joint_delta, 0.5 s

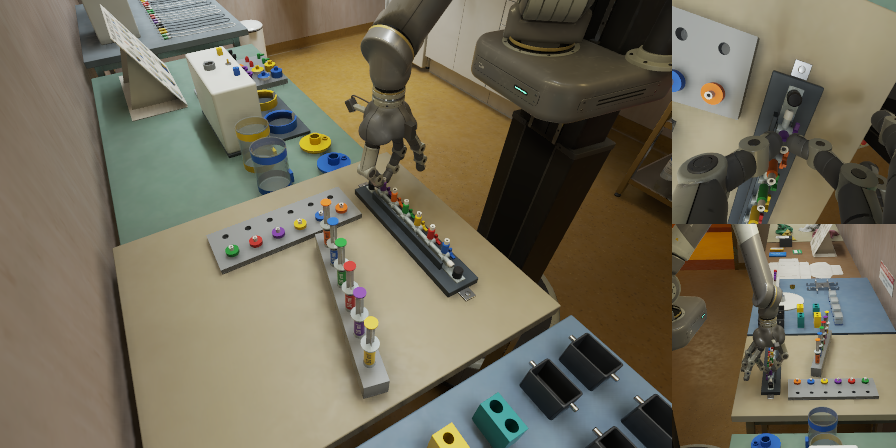R joints -51 39 -49 136 53 36 98, 420 36 81, 0 -1 -100, -92 -40 0, 3, tips 0 -14 174, 30 95 176, 0 12 177, -30 94 177. Torso joints 869. Base. Camera 727 634 599, -22 -68 -70, -94 34 -4

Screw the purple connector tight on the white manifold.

R500502499498496506503497t500516493i500500500m500473486r500500500 B500500500
